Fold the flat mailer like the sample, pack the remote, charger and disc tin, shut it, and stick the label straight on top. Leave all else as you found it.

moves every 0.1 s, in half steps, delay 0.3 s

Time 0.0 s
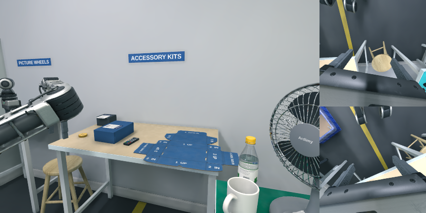C511 R387568429500600500417500556110e430523371 L293569484500600500417500556110e234518443

hold
E490506
E465520
E436537
E416549
E417548
E440535
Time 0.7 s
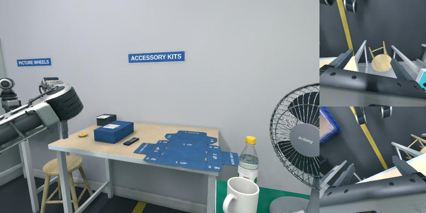C511 R387568429500600500417500556110e430523371 L293569484500600500417500556110e234518443

hold
hold
hold
hold
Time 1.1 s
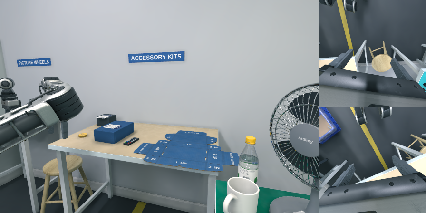C511 R387568429500600500417500556110e430523371 L293569484500600500417500556110e234518443

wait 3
B500500495
B500500483
B500500469
R502500499 L503500500 B500500456
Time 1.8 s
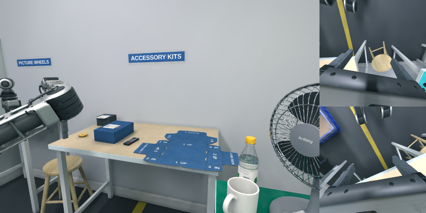C511 R387568429500600500417500556110e430523370 L293569484500600500417500556110e234518443

R502500499 B500500444
R501500499 B500500435
R501500499 B500500429
L501500499 B500500425
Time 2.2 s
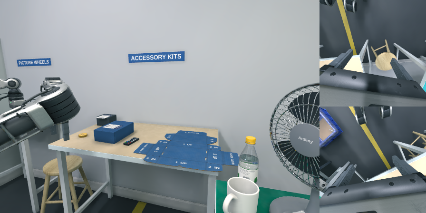C511 R395568421500600500423500564110e431523357 L306569486500600500423500564110e246518453

B500500424
B500500426
B500500431
B500500438
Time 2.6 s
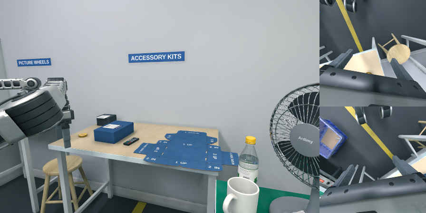C511 R407568403500600500439500579110e429523332 L335569486500600500439500579110e269517467

B500500448
L499500502 B500500460
R499500502 B500500474
L497500501 B500500488
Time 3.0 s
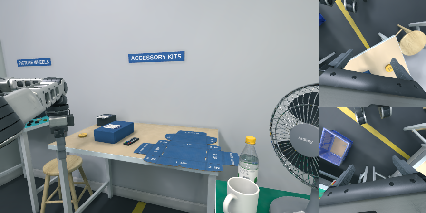C511 R415568385500600500455500589110e423523312 L360569480500600500455500589110e291517474

R499500502 L497500501
R499500502
hold
hold
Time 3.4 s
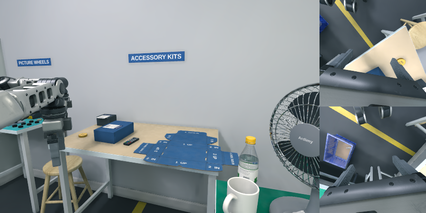C511 R417568379500600500461500592110e421523307 L368569477500600500461500592110e296518475

hold
R500496500 L500496500
R500486500e500486500 L500486500e500486500
R500474500e500474500 L500474500e500474500
R500464500e500464500 L500466500e500464500
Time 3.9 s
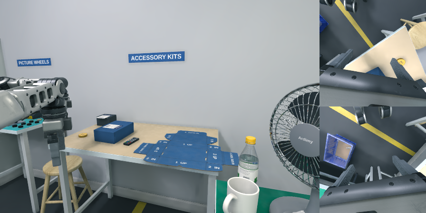C511 R417568379500600500461500592110e421523308 L368569477500600500461500592110e296518475

R500458500e500460500 L500458500e500460500
R500448500e497454501 L500448500e501452498
R500452500e500456500 L500450500e501454498
R500456500e500456500 L500454500e500456500
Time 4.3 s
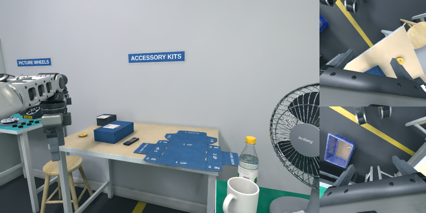C511 R417562379500600500461500592110e421516308 L368563477500600500461500592110e296511475

R500458500e500456500 L500458500e500458500
R500456500e500456500 L500458500e500458500
R500456500e500458500 L500458500e500458500
R500460500e500460500 L500460500e500458500
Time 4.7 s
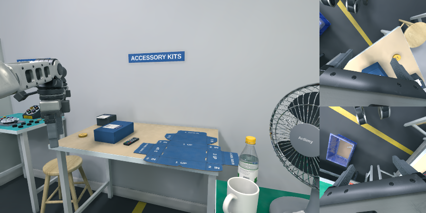C511 R417552379500600500461500592110e421506308 L368553477500600500461500592110e296501475

R500464500e500460500 L500462500e500460500
R500462500e500460500 L500460500e500460500
R500460500e500460500 L500460500e500460500
R500458500e500460500 L500460500e500460500
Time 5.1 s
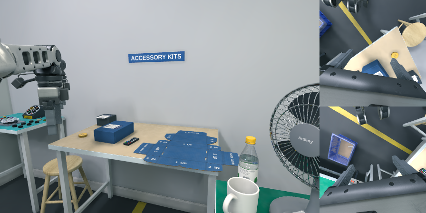C511 R417543379500600500461500592110e421498308 L368544477500600500461500592110e296492475

R500458500e500460500 L500458500e500460500
R500462500e500460500 L500462500e500460500
R500462500e500460500 L500460500e500460500
R500462500e501460498 L500462500e500460500
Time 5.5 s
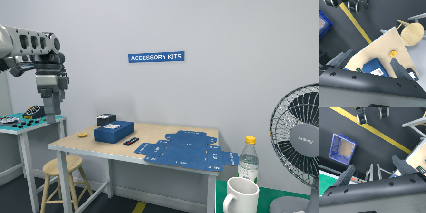C511 R417534379500600500461500592110e420489308 L368535477500600500461500592110e296484475

R500458500e500460500 L500460500e500460500
R500460500e500462500 L500462500e500460500
R500462500e500462500 L500462500e500462500
R500468500e501464498 L500466500e499464502
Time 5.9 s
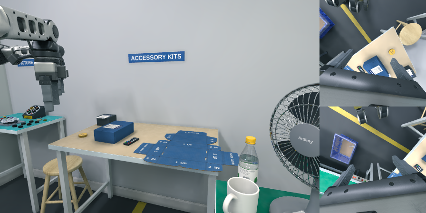C511 R417526379500600500461500592110e421480308 L368527477500600500461500592110e296475475

R500476500e503468499 L500476500e501468504
R500488500e503482499 L500488500
hold
hold
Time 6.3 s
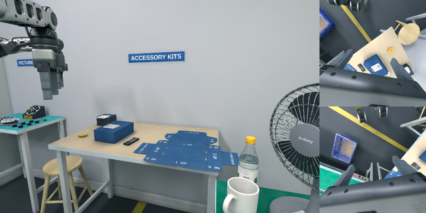C511 R417518379500600500461500592110e421473308 L368519477500600500461500592110e296467475

hold
hold
hold
B503500500
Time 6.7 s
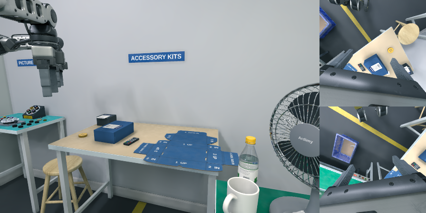C511 R417517379500600500461500592110e421472308 L368518477500600500461500592110e296467475

B511500500
B522500499
B534500498
B544500497
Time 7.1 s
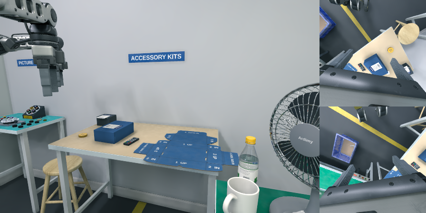C511 R418517380500600500461500592110e422472308 L369518478500600500461500592110e298467476

B552500497
B558500497
B564500497
B567500496
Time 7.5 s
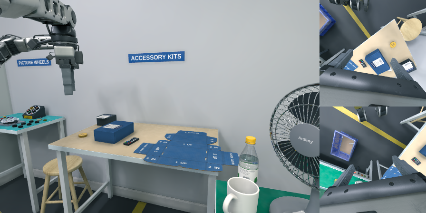C511 R434517386500600500462500592110e438472314 L386518484500600500462500592110e314467483

B569499496
B568499496
B565500497
B561500497
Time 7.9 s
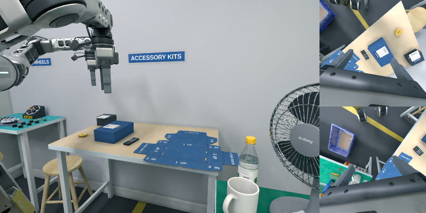C511 R461517396500600500463500593110e464472324 L414518494500600500463500593110e342467494

B555500497
B548500497
B538500498
B528500499
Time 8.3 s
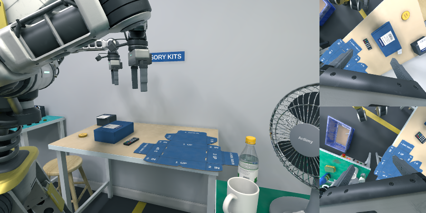C511 R486517404500600500464500593110e488472333 L440518504500600500464500593110e368467503

B517500499
B507500500
B504500507
B507500519
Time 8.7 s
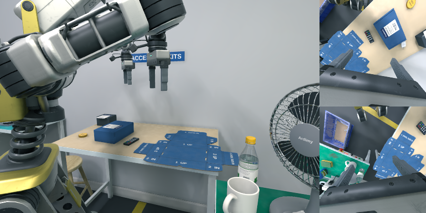C511 R498517409500600500464500593110e500472337 L453518508500600500464500593110e380467508

B514500532
L501502503 B520501544
B524501555
B528502564
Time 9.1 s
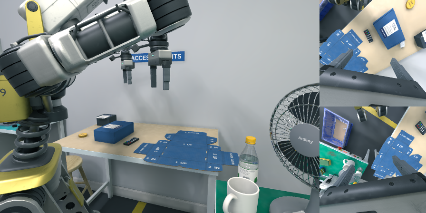C511 R499517414500600500460500591110e505472343 L449518511500600500460500591110e377467508

R499500502 L497500501 B531502570
B533502575
B533502578
B533503578
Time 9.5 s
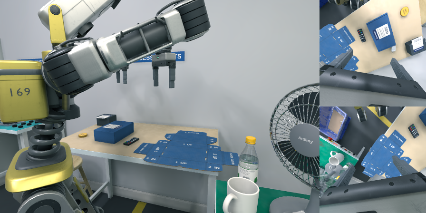C511 R503517433500600500446500584110e517472360 L438518522500600500446500584110e369467508

B532503576
R499500502 B531502572
B528501566
B525501557
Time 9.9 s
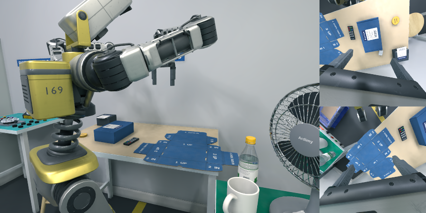C511 R501517466500600500426500568110e535472403 L416518535500600500426500568110e351467503

B521501548
L500500500 B516501537
R502500499 B510500524
R502498496 L502498499 B504500511
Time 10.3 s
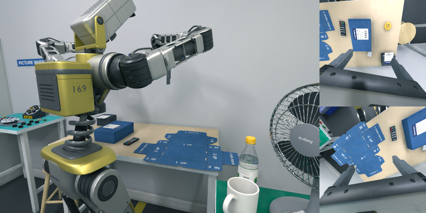C511 R496517488500600500416500554110e540472431 L400518540500600500416500554110e341467498

L504498499
hold
hold
hold
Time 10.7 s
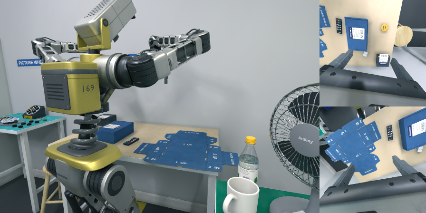C511 R494517492500600500413500550110e540472438 L396518541500600500413500550110e339467496

hold
R499500498501502502500
R496502498501506504500
R493502497498510508500
R492502496498516511500
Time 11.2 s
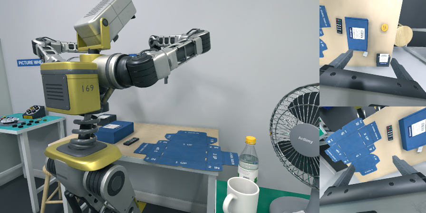C511 R494517492500600500414499550110e540472438 L396518541500600500413500550110e340467496

R491502494497522514500e508500490
R487504492497526517500e510500486
R483502492494532520500e512504485
R480500492492536524500e515508483
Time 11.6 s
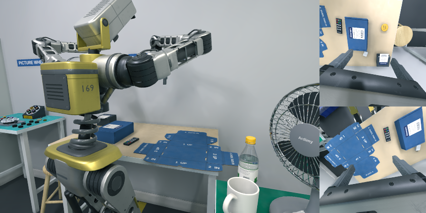C511 R492518491492600499420494560110e542473436 L396518541500600500413500550110e340467496

R479498490492542527500e517508479
R476496489489548531500e520510475
R475492490484552534500e518510473
R474486493479556538500e520514472
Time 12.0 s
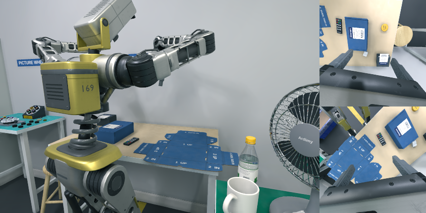C511 R489518490477597499437486576110e544474434 L396518541500600500413500550110e340467496

R474480493476560540500e521514470
R475474495471564543500e520512468
R477468498466566546500e519510463
R482464502460568548500
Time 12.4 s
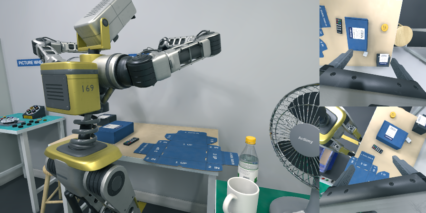C511 R482515488450587502482487597110e549477427 L396518541500600500413500550110e340467496

R487458506453570552500
R493452512449570557500
R503448515443570562500
R513446520438570565500
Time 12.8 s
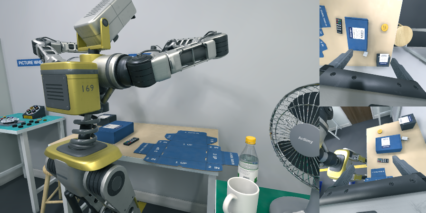C511 R478507488425566511531519593110e553480419 L396518541500600500413500550110e340467496

R524444525433568568500
R536444526429564573500
R548448529427560579500
R563454530426558584500
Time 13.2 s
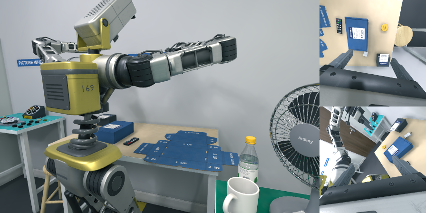C511 R481496492412535531547573550110e557484409 L396518541500600500413500550110e340467496

R575460530425554590500
R589468530424552596500
R601478529426550602500
R621492531428552609500
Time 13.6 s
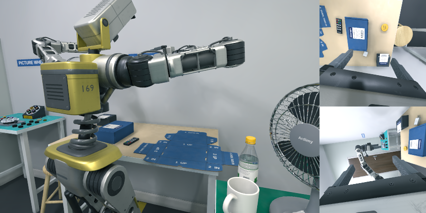C511 R494486498419506558499599488110e559489398 L396518541500600500413500550110e340467496

R644512530431558620500
R669540528434564622500
R680570523441568613500
R675596514445570594500
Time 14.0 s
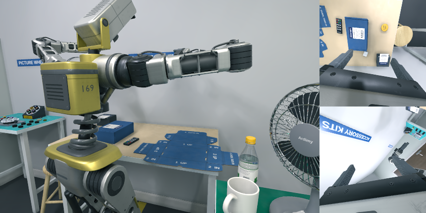C511 R519484505451490587422549461110e559493386 L396518541500600500413500550110e340467496

R659616501446568571500e499506491
R637630489445560551500e502508506
R613640478441550534500e504506517
R588640471437538520500
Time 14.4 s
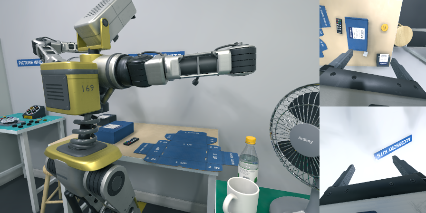C511 R555503508501512599404474504110e558495381 L396518541500600500413500550110e340467496

R563636461434526512500
R540630455433514508500
R521620452435502507500
R506610451437494506500
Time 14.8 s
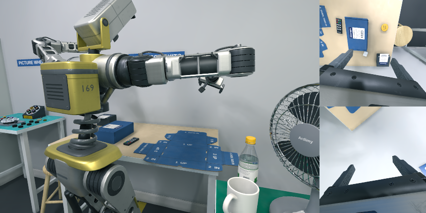C511 R575532502522556580416469545110e559495386 L396518541500600500413500550110e340467496

R493596449440486506500
R484584451445482507500
R480570456451478509500
R476560460456478510500
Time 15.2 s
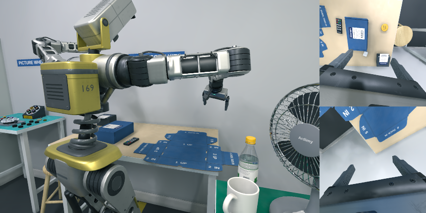C511 R577554492519584551417486553110e559495392 L396518541500600500413500550110e340467496

R477546465463478510500
R477536469469480511500
R481526474475482509500
R482522480481486508500
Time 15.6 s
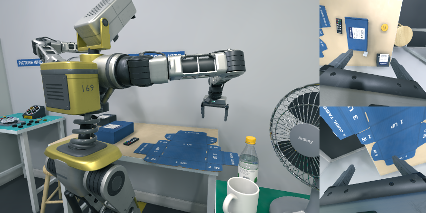C511 R572569482505598519409497541110e559497403 L396518541500600500413500550110e340467496

R487516484484490505500
R491510489489492505500
R494504494
hold
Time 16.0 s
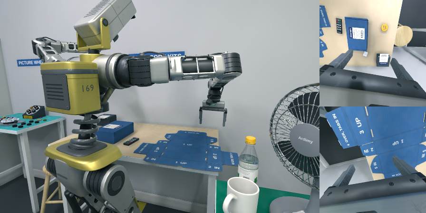C511 R569574478498600503405497531110e559498408 L396518541500600500413500550110e340467496

R500500500500500500500
hold
hold
L525512491500498500496
L552526478500496500490
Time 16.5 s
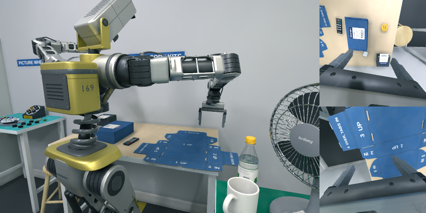C511 R568575477497600501404496529110e559498408 L396518541500600500413500550110e340467496

L576538469500496500500
L588544463499496498493
L595546462499496498500
L595546462501494497494
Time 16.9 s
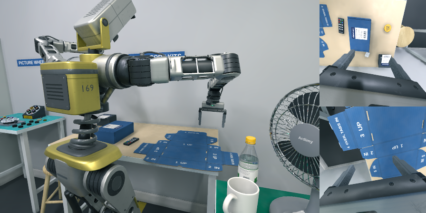C511 R568575477497600501404497529110e559498408 L405523537500600500412500548100e345463498

L595546462501494497500
L595548462499494498494e575502541
L595548462499494498500e572526551
L595548462501494497494e574536550
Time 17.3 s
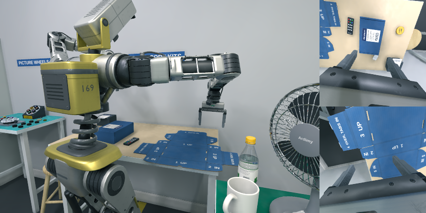C511 R568575477497600501404497529110e559498408 L422532530500600500411500545087e356458503

L595546462501496497500e582530541
L595546462501496497494e582544542
L590542465499494496500e567584551
L563532475e540594546
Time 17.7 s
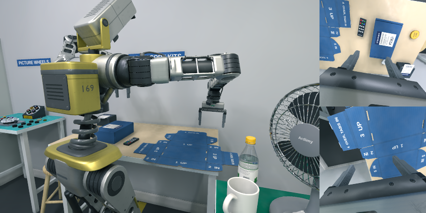C511 R568574477497600501404497529110e559498408 L444543521500600500409501541075e377462514

L528514491e515558523
L506502498
hold
hold
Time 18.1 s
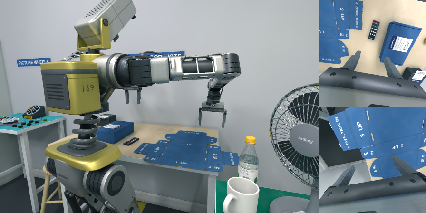C511 R568575477497600501404497529110e559498408 L458550516502600499408502539069e387477522

hold
L499500503
L496498505501498502500
L489496512
L483494521506496501500
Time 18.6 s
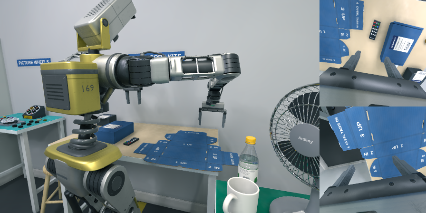C511 R568575477497600501404496529110e559498408 L458549516502600499408502539069e387477522

L477492530508494502500e483482492
L468488535511492505500e481474489
L459484544511492505500e472474487
L451482549511490505500e466474484
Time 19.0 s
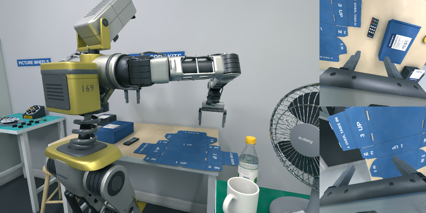C511 R568575477497600501404496529110e559498408 L454548520501600503407500536069e384475522

L443478552513488506500e459472481
L435474555513486506500e457470478
L428470555513484506500e452470474
L420470553513482506500e449472469
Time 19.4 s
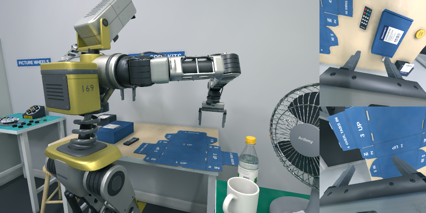C511 R568575477497600501404496529110e559499408 L444545530497599511404494529069e377469518

L413468550513482506500e445476467
L408468546511480505500e440480463
L404470539508478502500e438484460
L402474533507478500500e435490456
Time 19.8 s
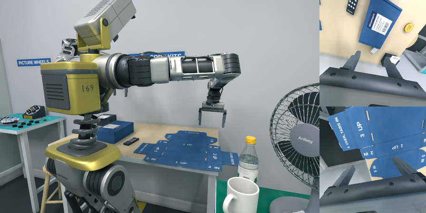C511 R568575477497600501404496529110e559498408 L428538541491598520402488516069e366464512

L404478525506480498500e435496456
L406486517503480498500e435506456
L409494507501480497500e438512457
L416502500498482494500e439522459
